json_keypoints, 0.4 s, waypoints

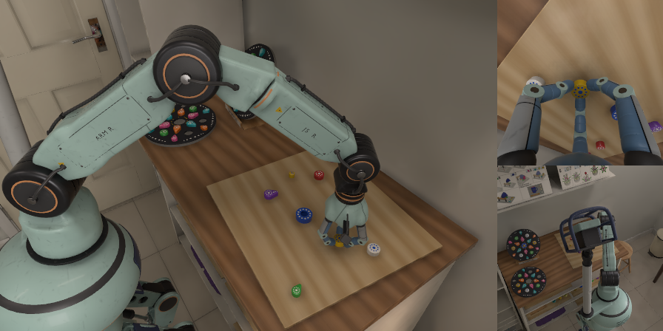R 484 -308 45, 0 0 -100, -26 97 0, 23, tips 0 -19 144, 17 10 145, -17 10 145. Base. Camera 66 -633 721, 37 66 -66, 85 -52 -5
{"arm": {"points": [483.9, -308.3, 165.1, 489.9, -328.7, 45.1, 479.0, -287.4, 45.1], "thumb": [0.0, -18.9, 144.3], "index": [17.2, 9.6, 145.1], "middle": [-16.8, 10.1, 145.4]}, "base": [0.0, 0.0, 0.000]}

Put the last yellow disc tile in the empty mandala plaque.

{"arm": {"points": [459.3, -153.8, 182.4, 465.5, -166.6, 62.4, 453.9, -141.0, 62.4], "thumb": [0.0, 6.8, 128.4], "index": [-17.8, -10.0, 116.7], "middle": [18.5, -10.3, 116.0]}, "base": [0.0, -0.2, 0.000]}
